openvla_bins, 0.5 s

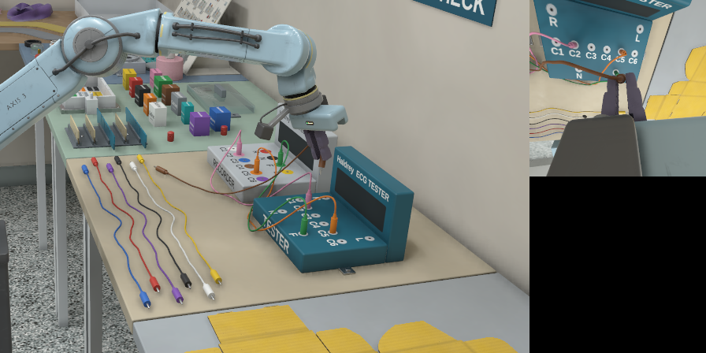R 98 -44 1411, 30 88 37, 67 8 -74, 11. Base. Camera 659, 8 -93 -37

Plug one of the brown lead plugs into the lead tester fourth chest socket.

136 169 160 181 182 122 1 128 128 128
